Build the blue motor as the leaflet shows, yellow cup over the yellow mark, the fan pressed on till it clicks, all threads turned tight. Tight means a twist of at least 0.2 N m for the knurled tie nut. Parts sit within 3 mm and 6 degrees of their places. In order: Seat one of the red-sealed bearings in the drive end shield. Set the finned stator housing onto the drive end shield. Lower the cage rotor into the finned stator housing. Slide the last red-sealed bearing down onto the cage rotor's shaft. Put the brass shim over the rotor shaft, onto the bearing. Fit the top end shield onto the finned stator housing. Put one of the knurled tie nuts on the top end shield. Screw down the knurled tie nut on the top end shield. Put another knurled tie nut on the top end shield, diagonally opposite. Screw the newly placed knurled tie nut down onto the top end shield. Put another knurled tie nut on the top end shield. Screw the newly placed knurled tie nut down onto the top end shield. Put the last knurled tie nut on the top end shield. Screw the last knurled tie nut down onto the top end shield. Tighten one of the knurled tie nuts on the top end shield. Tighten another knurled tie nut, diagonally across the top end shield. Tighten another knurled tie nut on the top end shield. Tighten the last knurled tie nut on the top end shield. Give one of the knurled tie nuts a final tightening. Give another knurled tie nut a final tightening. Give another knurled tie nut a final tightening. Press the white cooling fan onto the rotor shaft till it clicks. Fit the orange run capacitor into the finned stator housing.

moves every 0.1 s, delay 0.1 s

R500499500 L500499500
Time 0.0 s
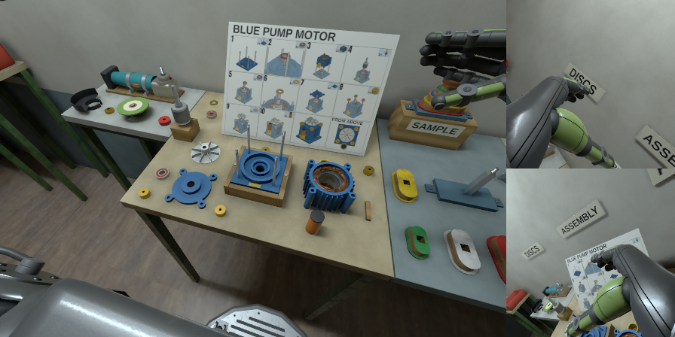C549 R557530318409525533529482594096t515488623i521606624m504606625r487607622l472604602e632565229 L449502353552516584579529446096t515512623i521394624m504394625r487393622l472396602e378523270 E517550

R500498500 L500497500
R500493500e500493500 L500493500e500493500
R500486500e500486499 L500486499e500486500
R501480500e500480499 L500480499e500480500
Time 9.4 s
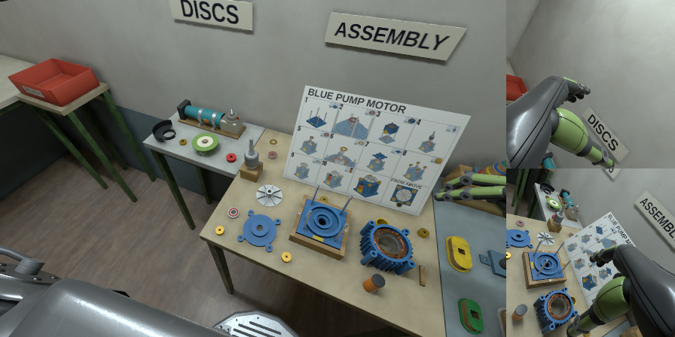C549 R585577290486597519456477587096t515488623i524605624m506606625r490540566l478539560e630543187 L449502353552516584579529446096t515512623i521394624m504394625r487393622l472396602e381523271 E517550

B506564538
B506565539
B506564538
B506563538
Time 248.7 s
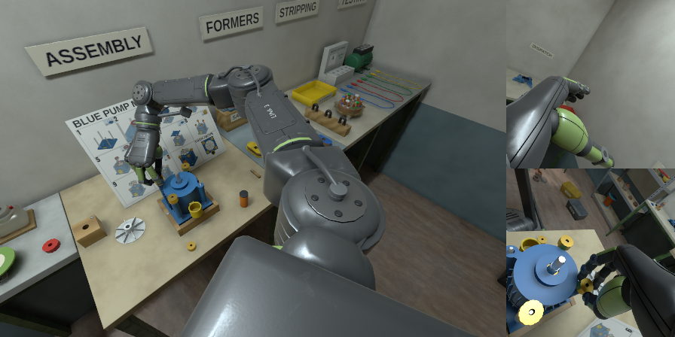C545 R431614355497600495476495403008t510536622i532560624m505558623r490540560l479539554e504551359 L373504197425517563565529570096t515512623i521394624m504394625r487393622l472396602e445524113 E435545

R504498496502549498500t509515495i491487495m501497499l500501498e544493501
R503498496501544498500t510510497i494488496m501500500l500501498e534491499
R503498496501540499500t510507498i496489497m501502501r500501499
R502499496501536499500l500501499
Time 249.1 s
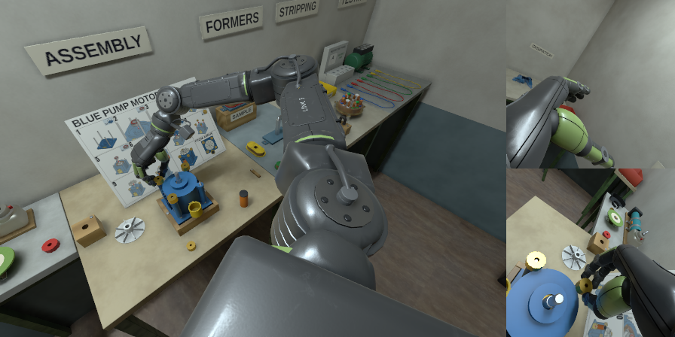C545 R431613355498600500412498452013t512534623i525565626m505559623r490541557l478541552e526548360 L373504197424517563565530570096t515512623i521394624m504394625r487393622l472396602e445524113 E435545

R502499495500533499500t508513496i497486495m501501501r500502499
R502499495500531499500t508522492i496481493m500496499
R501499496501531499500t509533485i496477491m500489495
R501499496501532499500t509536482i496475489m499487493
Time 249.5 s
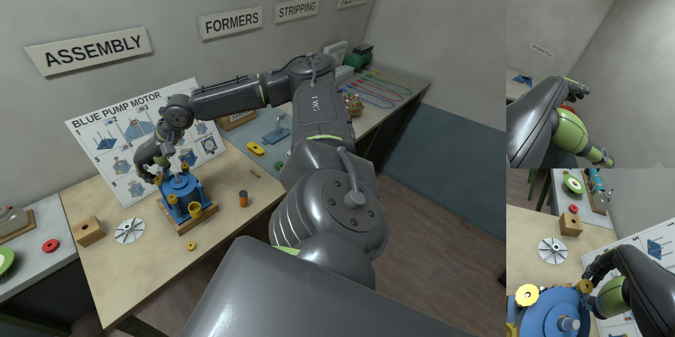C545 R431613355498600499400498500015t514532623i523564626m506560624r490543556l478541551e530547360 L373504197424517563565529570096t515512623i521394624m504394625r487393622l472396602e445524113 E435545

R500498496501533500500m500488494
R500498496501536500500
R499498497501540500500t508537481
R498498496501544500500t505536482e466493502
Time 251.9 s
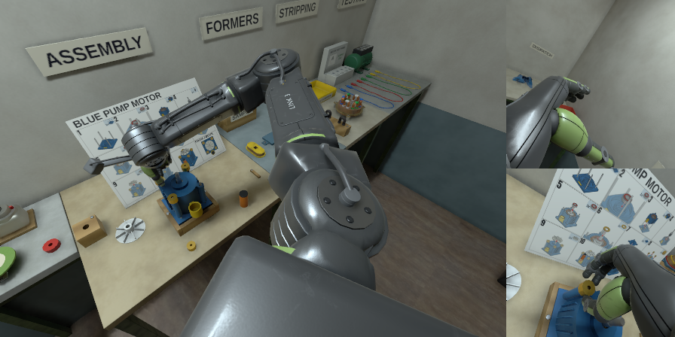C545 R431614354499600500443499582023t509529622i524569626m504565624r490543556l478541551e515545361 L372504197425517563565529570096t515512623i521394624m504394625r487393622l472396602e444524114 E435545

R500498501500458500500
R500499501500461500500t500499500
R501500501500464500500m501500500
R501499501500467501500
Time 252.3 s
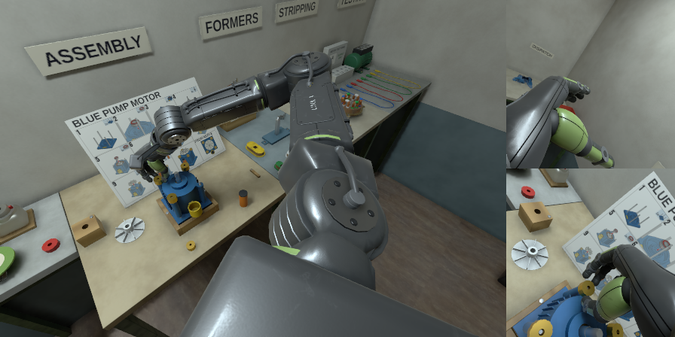C545 R431613354500600499405500530023t510528622i524569626m504565624r490543557l478542552e528547361 L372504197424516563565529570096t515512623i521394624m504394625r487393622l472396602e444524114 E435545

R500499500500468501500t502499501i500499500m501501501r500498503l500500501
R500499500501468500500
R500499499501466500500t503499502m500501501r500499504l501498505
R500499499500465500500t503499501m500501500r500499504e487512502 Le500500499
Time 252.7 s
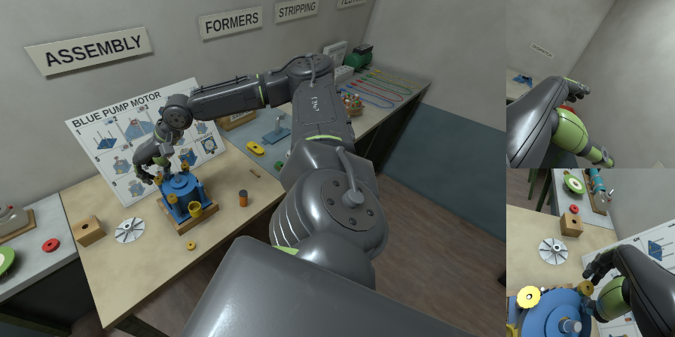C545 R431613355499600501403499477024t511527623i524568626m506566625r490541560l478541553e527548361 L372504197424517563565529570096t515512623i521394624m504394625r487393622l472396602e444524114 E435545

R501499499499463501500r500500504l500499503
R502500499498458501500i499499500m501501500r500500504l500500502
R500499500498453502500t501500500r500500502l501499502
R500499500497448503500r500500502l501499503
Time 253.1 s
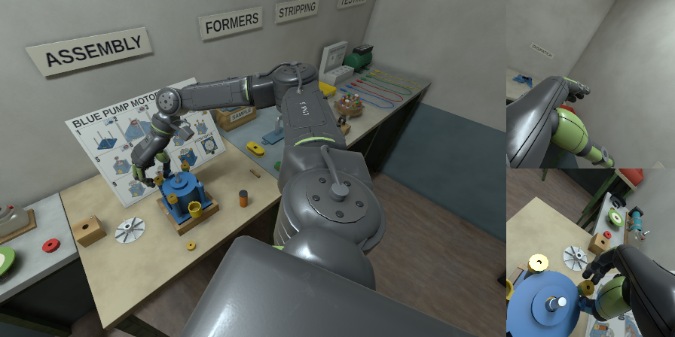C545 R431613355498600499426498433025t514527624i524568626m506567625r490540564l478540557e520552361 L372504197424517563565529570096t515512623i521394624m504394625r487393622l472396602e444524114 E435545

R500499500496445502500
R500500500497443501500
R500500499498443500500
R500499499500442500500e441499477
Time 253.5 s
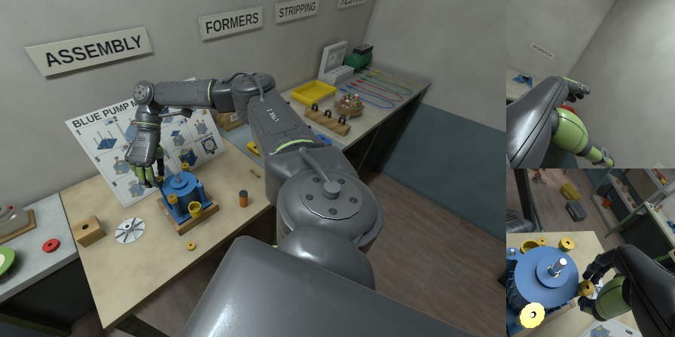C545 R431614355497600493496493400025t514527624i523567626m507567625r490540566l479539560e497557358 L372504197424517563565529570096t515512623i521394624m504394625r487393622l472396602e445524114 E435545

R500498499501442500500
R500498499501444499500e460487477
R501499499502447499500
R502497501502463500500
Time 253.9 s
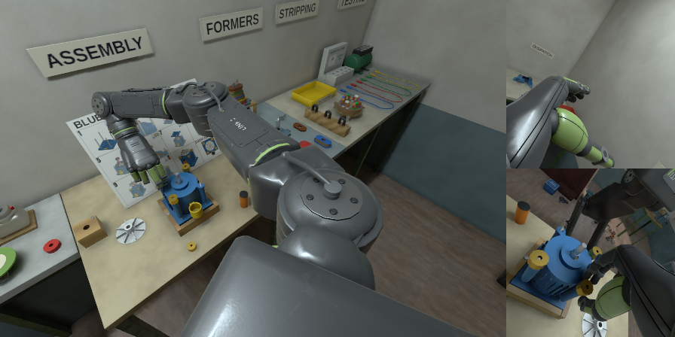C545 R431615354503600493579493439025t514527624i523567626m507567625r490540566l479539560e475554347 L373505197424517563565529570096t515512623i521394624m504394625r487393622l472396602e445525114 E435545

R502499501501484500500
hold
hold
hold
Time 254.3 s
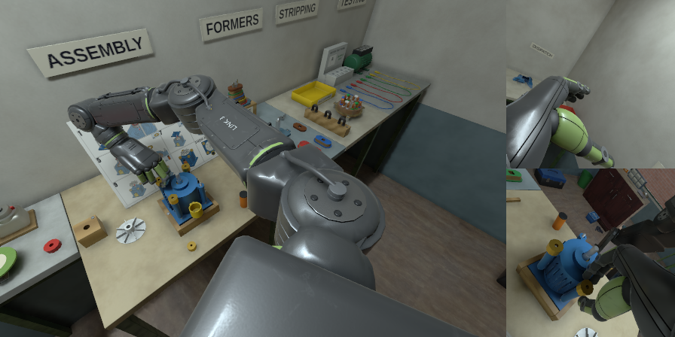C545 R431615354504600495591494460025t514527624i523567626m507567625r490540566l479539560e474553347 L373505197424516563565529570096t515512623i521394624m504394625r487393622l472396602e445525114 E435545

R501499500
Rt501504500i500494499m500496500
hold
Rt500504500i500495500m500495500
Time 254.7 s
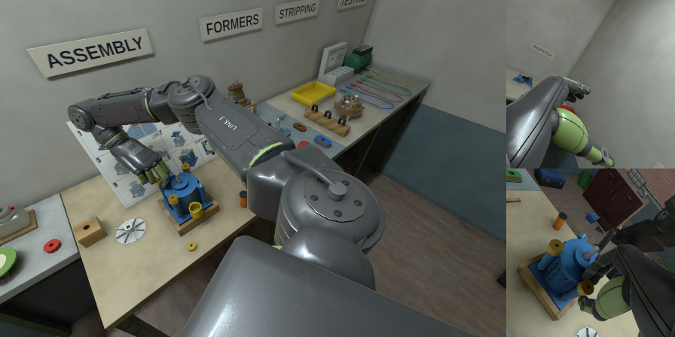C545 R431615354505600496591494459022t515528624i524565626m507565625r490540566l479539560e474553347 L373505197424517563565529570096t515512623i521394624m504394625r487393622l472396602e445525114 E435545

Rt500502500i500498500m500499500
Rt503525491i498487496m499489495r500500498l500501498
Rt506543477i497477490m499480489r500500497l500500497
Rt506540479l501500497
Rt505536483i496479492m499482492r500500497l501500497
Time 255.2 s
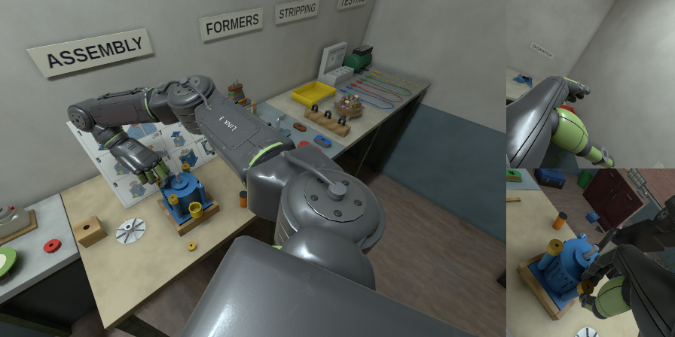C545 R431615354505600496591494459015t514533623i527562625m508563625r491540563l479539557e474553347 L373505197425517563565529570096t515512623i521394624m504394625r487393622l472396602e445525114 E435545

R502498501500501500500t506537481i494479491m497480490r499500497
R502499501500505500500m496481491l500500498e498497499 Le501499500
R502500501500514500500t507530487i495483494m497485493r500500497l500500498e500500501
R502499501500529500500t507522492i495488496m497488496l500500498
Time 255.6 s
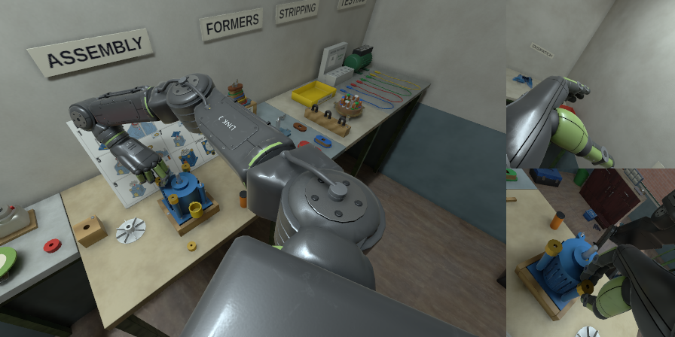C545 R431615354505600495589494454014t512533623i527562625m506562625r490540561l479539555e473552347 L373505197425516563565529570096t515512623i521394624m504394625r487393622l472396602e445524114 E435545

R502499500500542500500t508517495i495490497m500492497r500501497l500501498
R502500501500547500500r500501497l500501498e526503514
R503500501500548500500t505517494m500493497
R503500501500548500500m500494497r500501498l500501499
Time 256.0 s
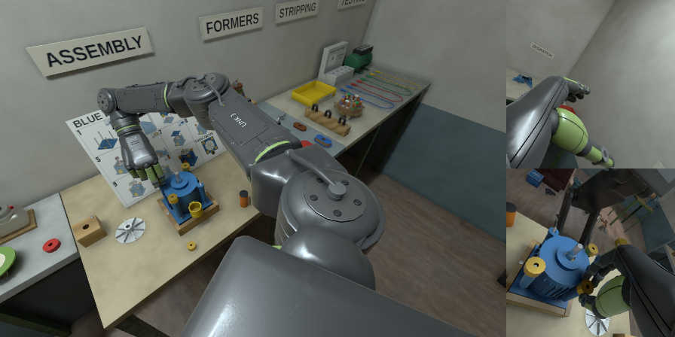C545 R431614354501600493538493408016t515531624i524564626m505561625r490541557l479540552e484553353 L373504197424516563565529570096t515512623i521394624m504394625r487393622l472396602e445524114 E435545

R503500500500548501500t504520493i498487496m500493497l500501499e550497520
R502499500502548501500t505526490i498484494m500490496r499502499
R502499499504549500500t505532486i497480492m500487494
R502499499504548499500t505532485l500501500e551493507
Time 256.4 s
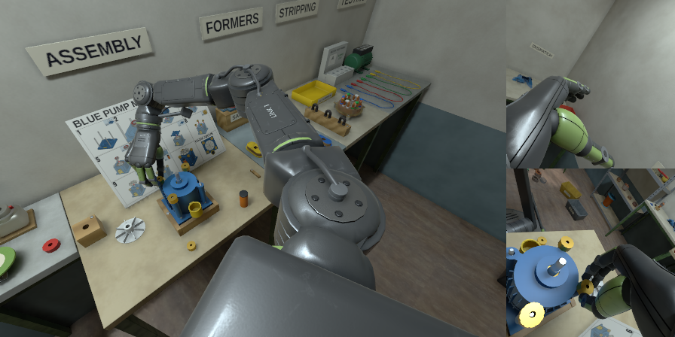C545 R431614355497600496468495405015t515532624i524563626m506561624r490543556l478541551e506552360 L373504197425516563565529570096t515512623i521394624m504394625r487393622l472396602e445524114 E435545

R502499499503548499500t505532486
R502499499502547499500t506531487i497481493
R501499499501541499500t505530487i497482493m500489495
R501499499500525500500t505527489i498484494m500490496
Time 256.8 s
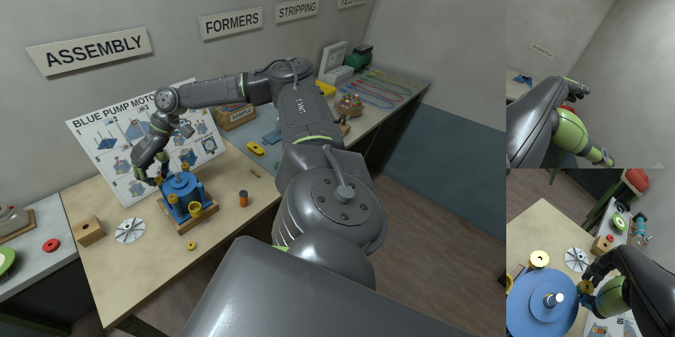C545 R431614355498600500419498441015t515532624i524563625m506561624r490543556l478542551e520550361 L372504197424517563565529570096t515512623i521394624m504394625r487393622l472396602e445524114 E435545

Rt505524491i498486495m500492497
Rt504516495i498490497m500496498
Rt503514496m500497499
R501499498501503500500t503517494i498488496m500495498e502495499
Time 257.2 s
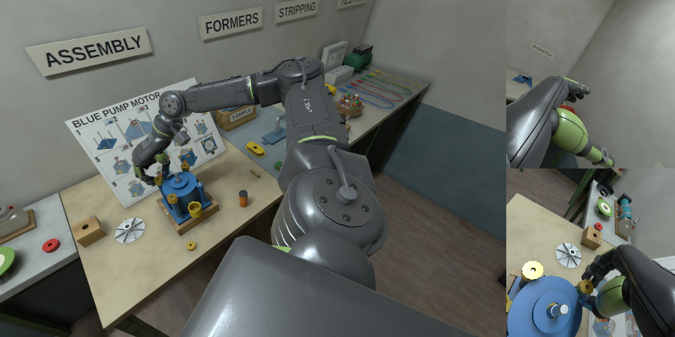C545 R431614355498600500412498453016t515531624i524564626m506561624r490543556l478542551e524549361 L372504197424517563565529570096t515512623i521394624m504394625r487393622l472396602e445524114 E435545

R501499499501514500500t504528489i498483494m500490496
R501499499500525500500t506537482i497479491m500486493
R502499499500529500500t507538481i496479491m500485493
R501499499500527500500t508539480i495478491m499484492
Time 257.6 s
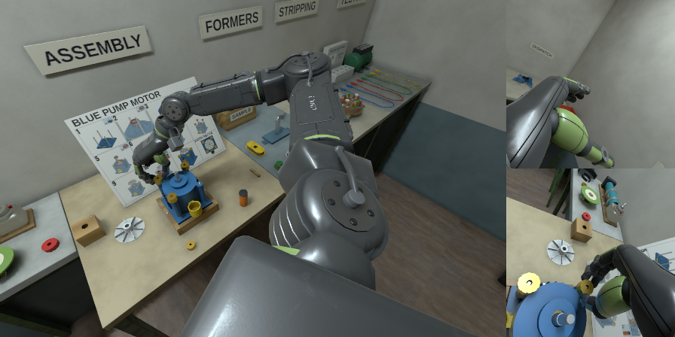C545 R431613355498600500403498476015t514532624i525563625m506561624r490543556l478542551e527547361 L372503197424517563565529570096t515512623i521394624m504394625r487393622l472396602e445523114 E435545

R501498498500517500500t509543476i495475489m499481490
Rt509546472i496473488m498480489
Rt508545473
Rt511540478i491478490m494481490
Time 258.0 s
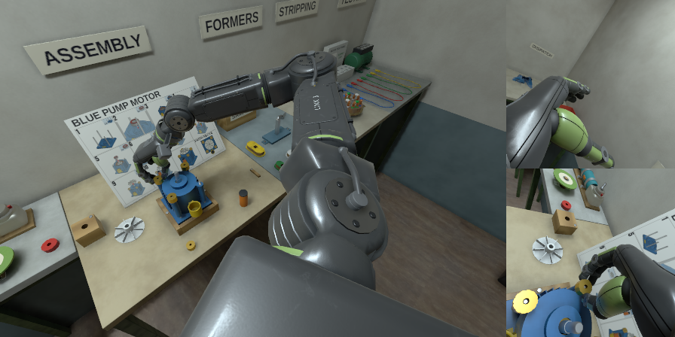C545 R431613355497600500400497497012t509534623i528560625m511562625r490543556l478542551e530547360 L372503197424517563565529570096t515512623i521394624m504394625r487393622l472396602e445523113 E435545

Rt515533484i493482492m494484492
Rt517529487i495483493m494486493
Rt515525490i497486495m497488495
Rt505512497i498493498m500496499
